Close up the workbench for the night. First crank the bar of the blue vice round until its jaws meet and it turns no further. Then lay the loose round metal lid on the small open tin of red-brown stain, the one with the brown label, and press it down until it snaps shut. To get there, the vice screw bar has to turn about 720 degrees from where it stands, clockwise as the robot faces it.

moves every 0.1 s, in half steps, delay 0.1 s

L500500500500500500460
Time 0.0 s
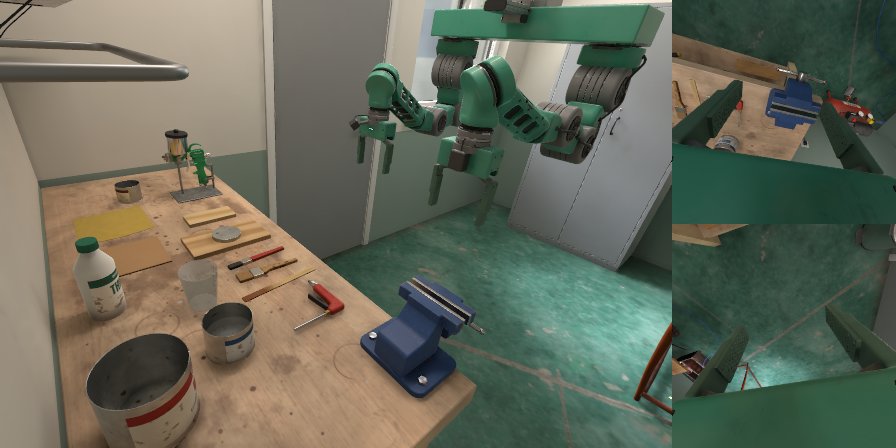C528 R534585510500600500437500577104e591557576 L567575413500600500564500423104e639536470

L502504501498502499460
L503508499492506499460
L506518500483514500500
L508526501475524498500
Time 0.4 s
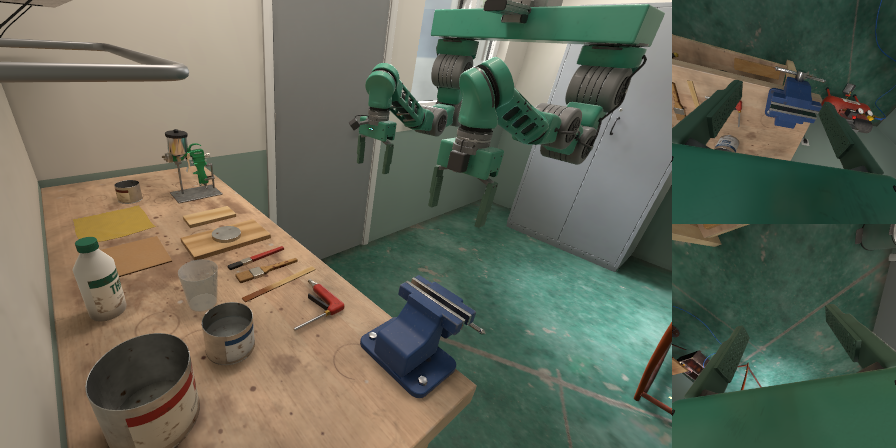C528 R534585510500600500436500577104e591557576 L568576412500600496562497421103e639537470

L513538501465532496460
L515544500458538498460
L517548500453542498460
L514548502450544497460
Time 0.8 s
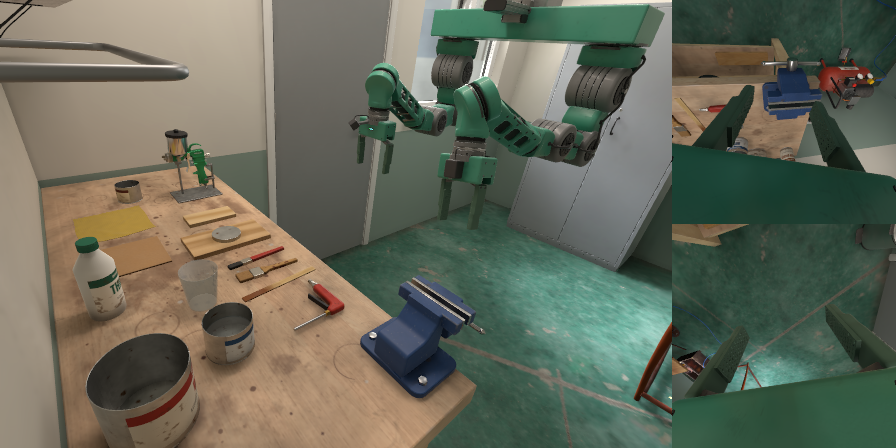C528 R533585510500600500437500577104e591557576 L570583412497596472542476413069e646547479

L513548501450544497460
L512546503450544497460
L513546505450544497460
L511544505450544497462
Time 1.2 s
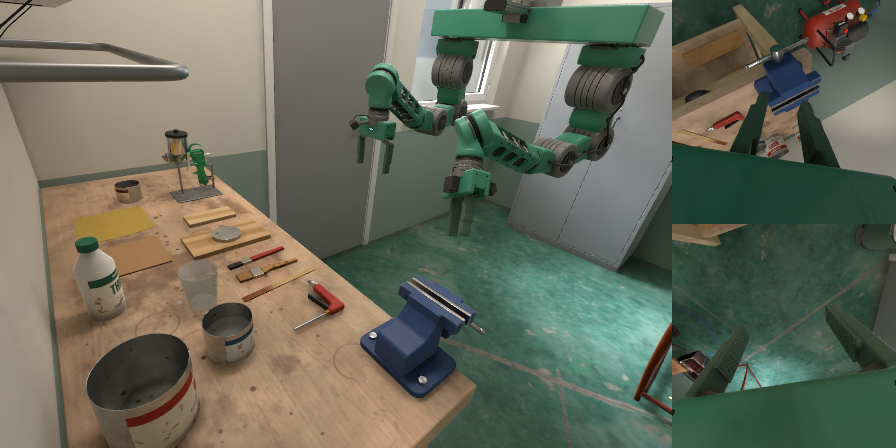C528 R534585510500600500437500577104e591557576 L573593413485581443515445418033e660562492

L510544506450544497500
L510544508450544497500
Re500498500 L508544512450544497500e586542548
L508542512451544498500
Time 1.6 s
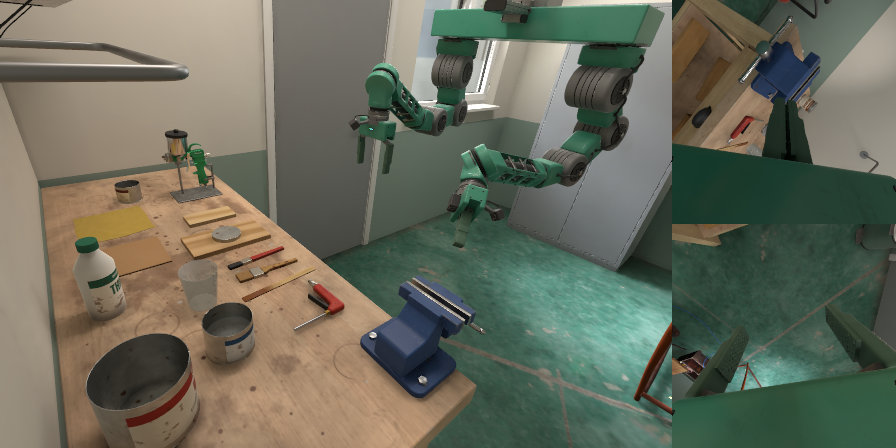C528 R534585510500600500437500577104e591557576 L575601414466559426491420440000e678572502

L506540511453540498500
L506534511460536499500
L504528510470528499500
L504518506478520500500
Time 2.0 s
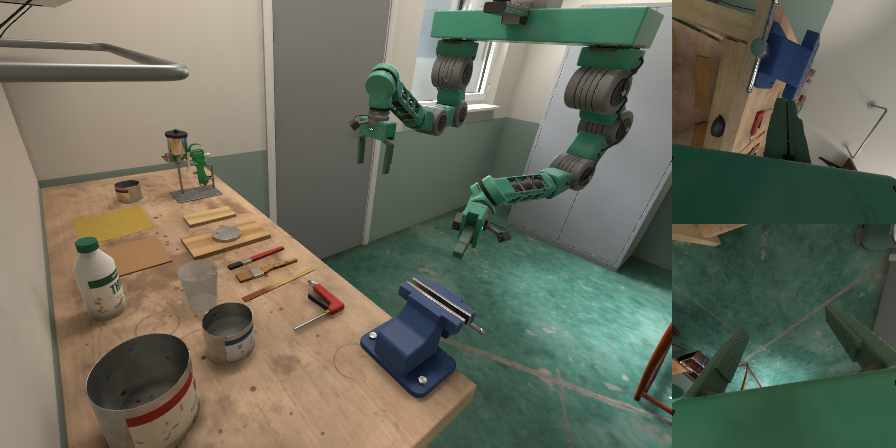C528 R534585510500600500436500577104e591557576 L576608417447537424479407470000e692577510

L500510504487510501500
hold
hold
L501500498500500500500
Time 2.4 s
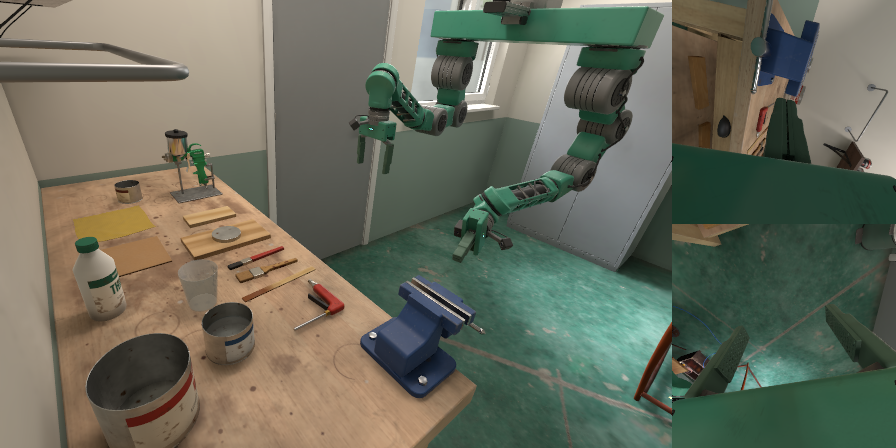C528 R534585510500600500436500577104e591557576 L576610418442531425477405479000e695579512

hold
hold
hold
L494502493496502494500
L490506487491506485500
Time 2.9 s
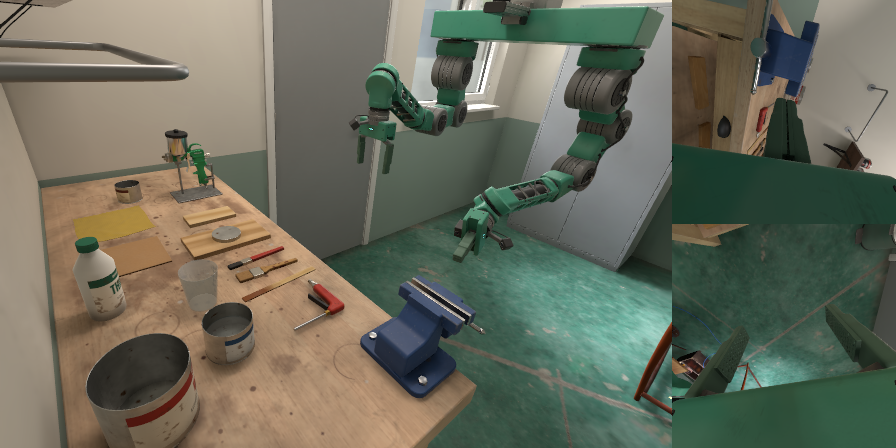C528 R534585510500600500436500577104e591557576 L577610418442531425477405479000e695579512

L483512478483510478500
L479518472479512472500
L478522469476512469500
L476518469476512469500
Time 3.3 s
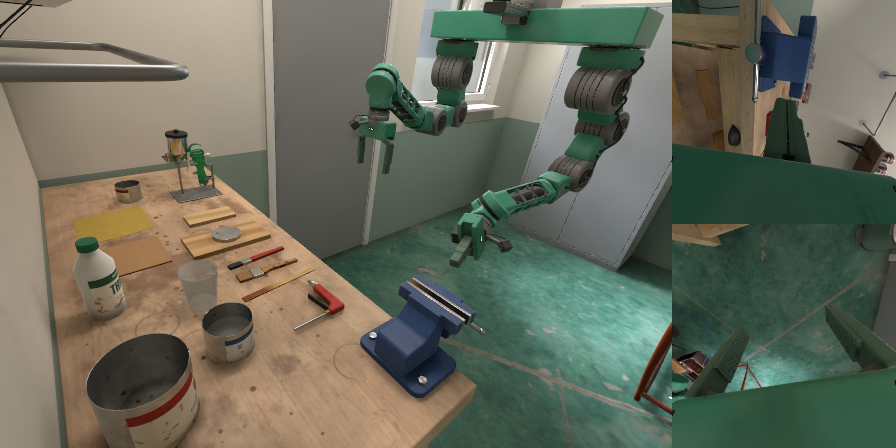C528 R534585510500600500436500577104e591557576 L574612414441531425464407490000e691579509

L476520469478512469500
L473518465481510473500
L467522459488508482500
L462528456493504491500
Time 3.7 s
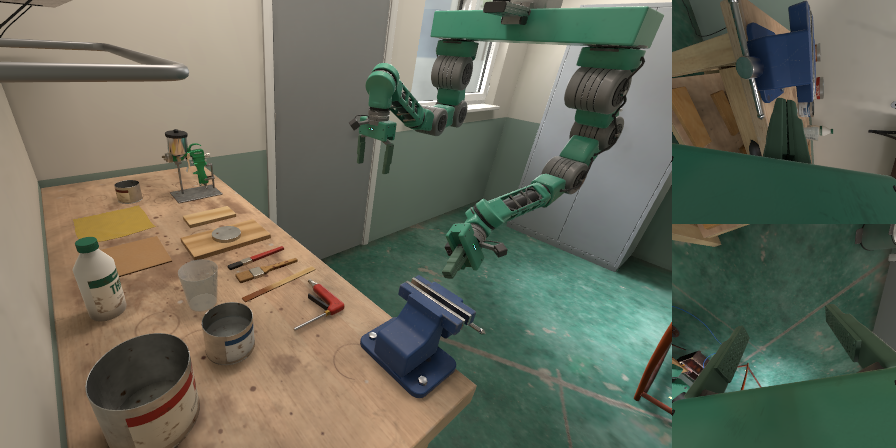C528 R534585510500600500436500577104e591557576 L568616407442531425445417508000e683579505

L461544473
L467562495
L480582507
L494590504
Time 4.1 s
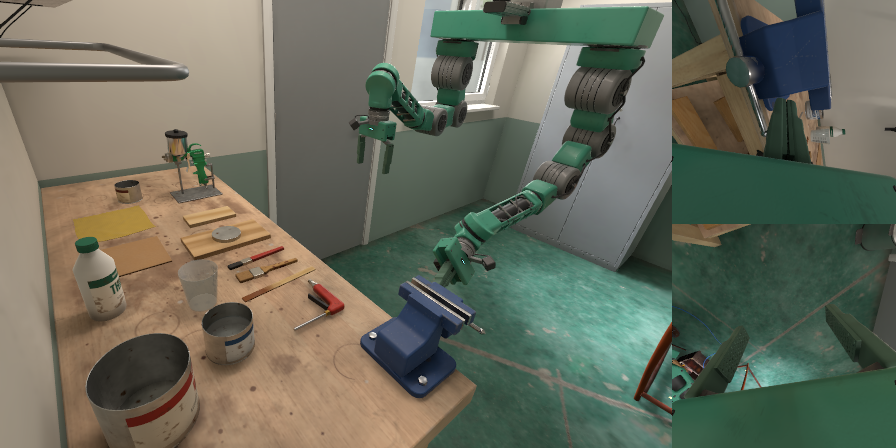C528 R534585510500600500436500577104e591557576 L561624402442531425442419512000e675582499

L513600488
L530596473
L549580453
L563560439
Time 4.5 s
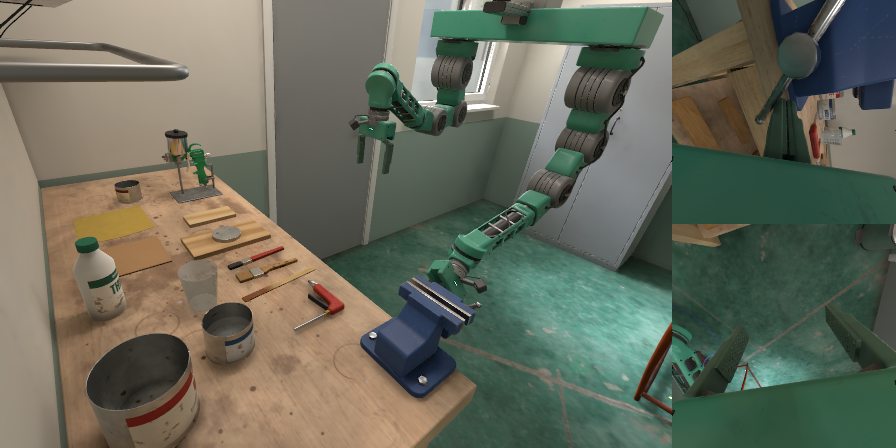C528 R533585510500600500437500577104e591557576 L560640399441529425443419513000e671589497

L570526429
L568498428
L558466433
L550446440
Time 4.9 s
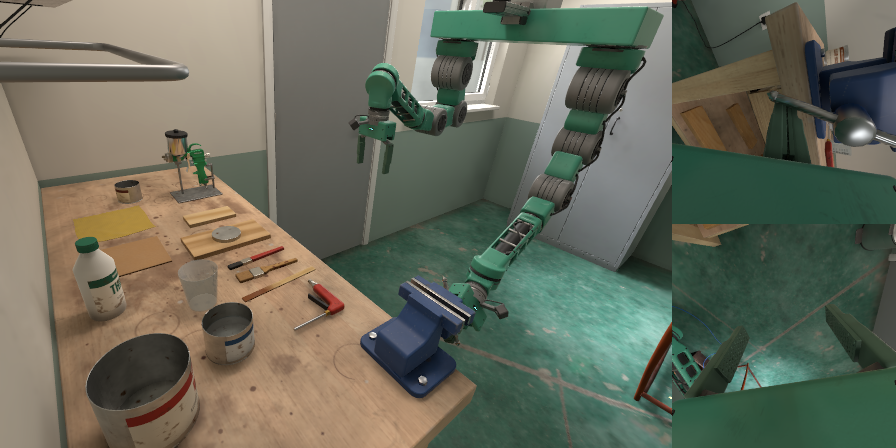C528 R533585511500600500437500577104e591557576 L571646386441530425442419513000e672590494

L536422454
L521408470
L499402491
L483402510
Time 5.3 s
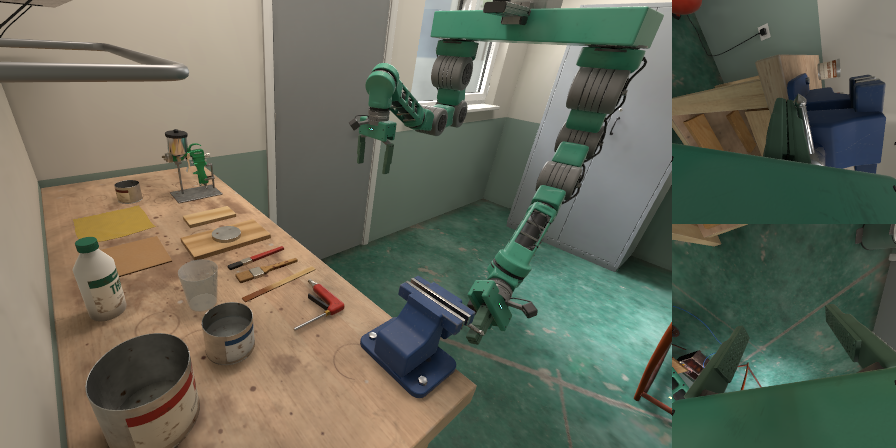C528 R534585510500600500436500577104e591557576 L579634378441531425442419512000e672577492

L466412531
L452424545e505462519
L439448560
L431474569
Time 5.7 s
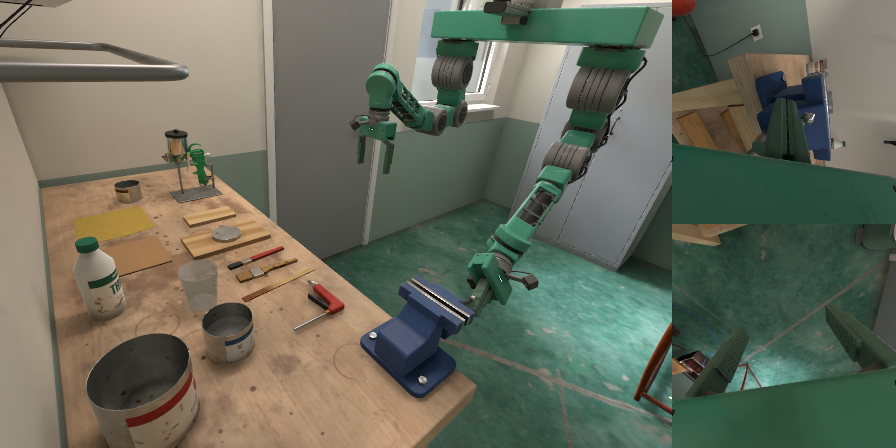C528 R534585510500600500436500577104e591557576 L575619384442532425442420511000e673565494

L432508572
L436534567
L450560555
L463584543
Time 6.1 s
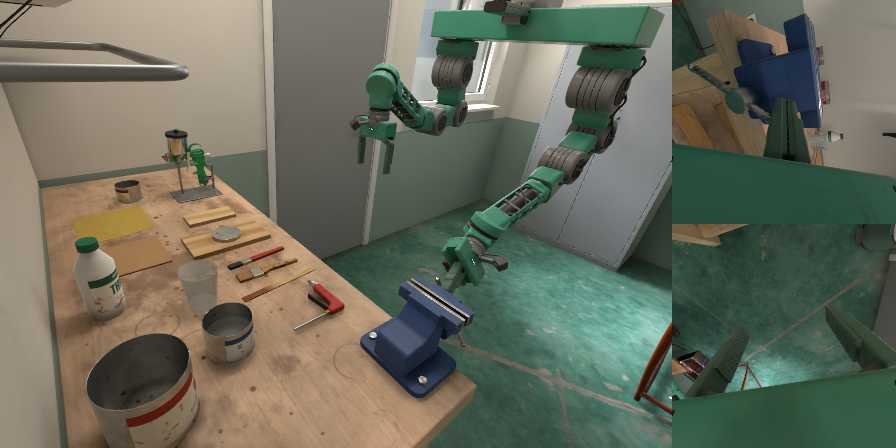C528 R534585510500600500436500577104e591557576 L563619396442531424442420512000e672570497

L484600524
L506604502
L525596480
L543584459
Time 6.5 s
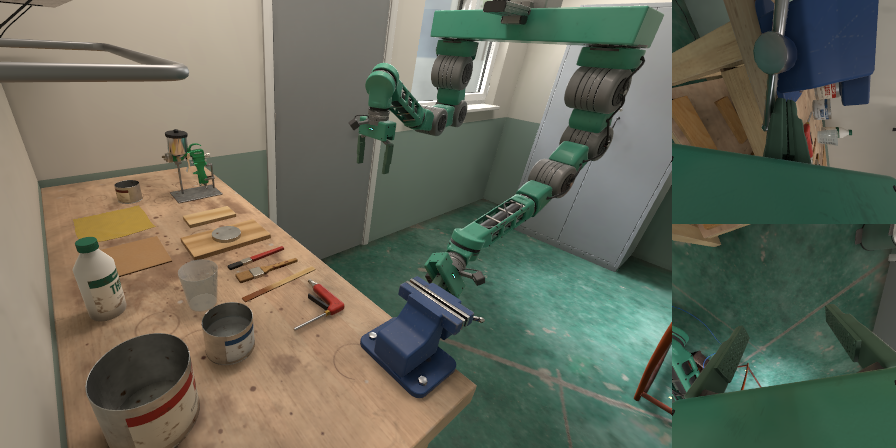C528 R533585510500600500437500577104e591557576 L558635400441529424443419513000e669580496

L559566444
L568542433
L569506426
L564476427
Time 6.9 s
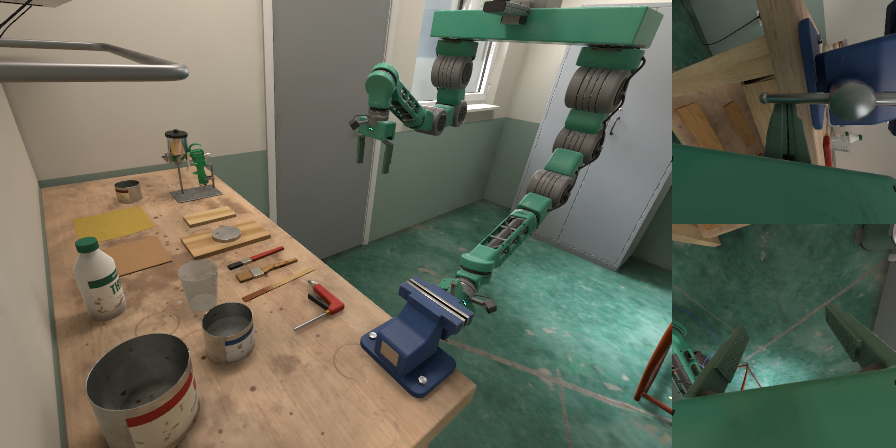C528 R533585510500600500437500577104e591557576 L566647390441530425443419513000e669587493

L553448437
L542426450
L524408469
L506400485
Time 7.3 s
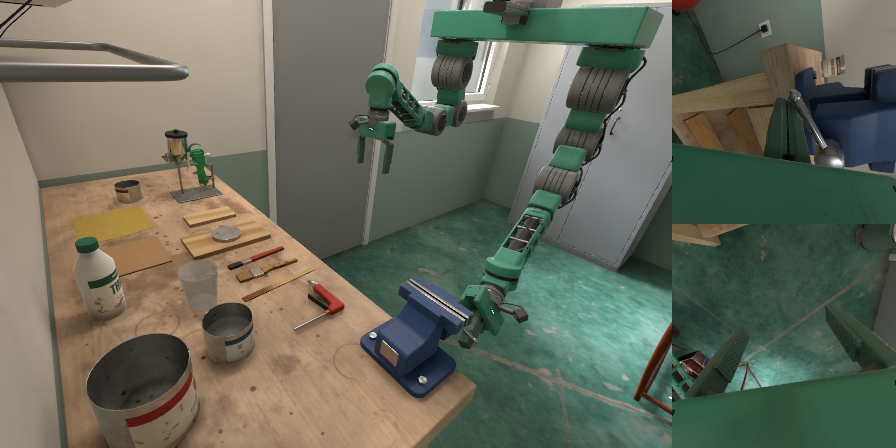C528 R534585510500600500436500577104e591557576 L576639379441531425442419512000e671581491

L484400508
L467408528e500428511
Re502500501 L452424545e501454518
L437442559e502488522
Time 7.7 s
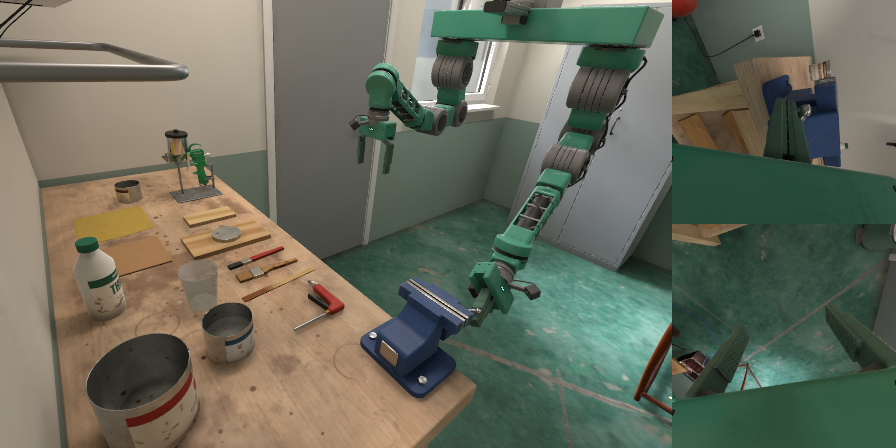C528 R534585510500600500436500577104e591557576 L576623380442532425442420511000e671565491

L432474567e502516522
L434500568
L443522561
L454534550
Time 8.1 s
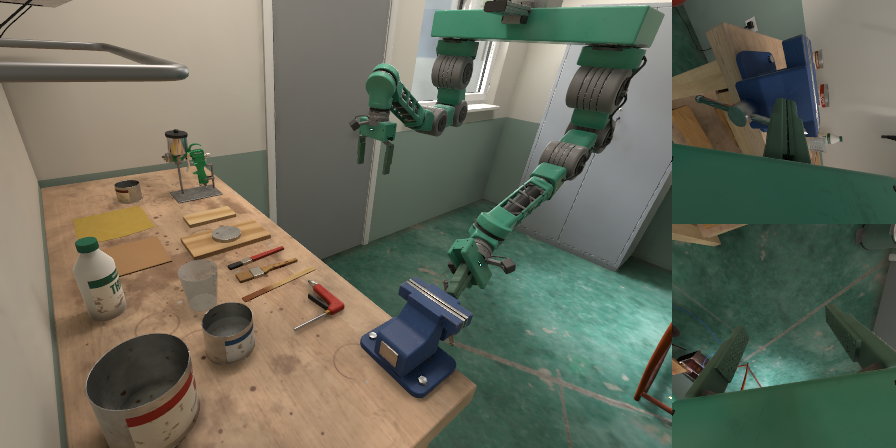C528 R534585510500600500437500577104e591557576 L565617392442531425442420512000e671565495

L467538538
L480538529
L488532519
L495528513
